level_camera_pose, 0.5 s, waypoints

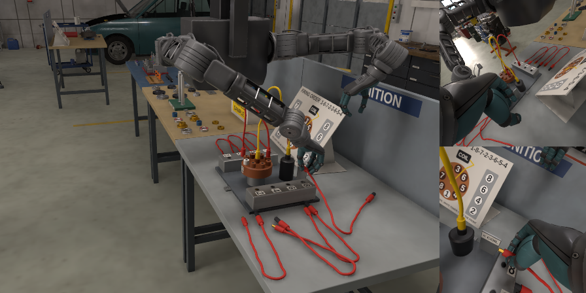R 314 575 1183, -6 98 17, 94 0 34, 10, tips 16 33 124, 21 58 126, 4 59 125, -13 53 122. L 482 389 1267, 15 98 14, 99 -15 -5, 28, tips 15 -25 125, 21 -69 126, 4 -68 126, -12 -68 122. Base. Camera 1500, 1 39 92, 100 -2 0
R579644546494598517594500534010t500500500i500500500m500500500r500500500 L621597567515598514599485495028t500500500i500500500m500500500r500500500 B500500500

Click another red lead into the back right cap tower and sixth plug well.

R590644554492599515590501543000t502517495i499488496m500495498r500499499 Lt500501500r500499500 B498489451
